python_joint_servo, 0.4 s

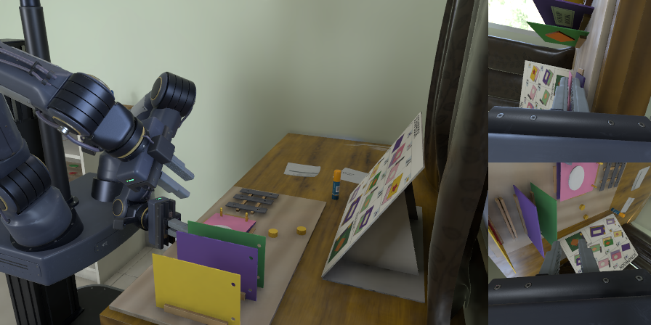R joints 7 10 -4 89 25 64 -25, 503 -231 218, 36 59 -72, -15 80 58, 26. L joints -36 71 10 124 22 -103 74, 437 -99 29, 95 -32 3, 0 -10 -99, 5. Torso joints 337. Base. Camera 838 -817 510, -33 88 -35, 93 36 1
right.servo_j([0.123, 0.176, -0.075, 1.559, 0.440, 1.122, -0.434])
right.gripper.move(0.026)
left.servo_j([-0.633, 1.240, 0.169, 2.168, 0.389, -1.795, 1.285])
left.gripper.move(0.005)
torso.move(0.337)
base.move(0.000, 0.000, 0.000)

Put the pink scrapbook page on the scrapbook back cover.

right.servo_j([0.113, 0.158, -0.076, 1.579, 0.417, 1.091, -0.426])
left.servo_j([-0.640, 1.248, 0.176, 2.160, 0.396, -1.801, 1.284])
left.gripper.move(0.008)
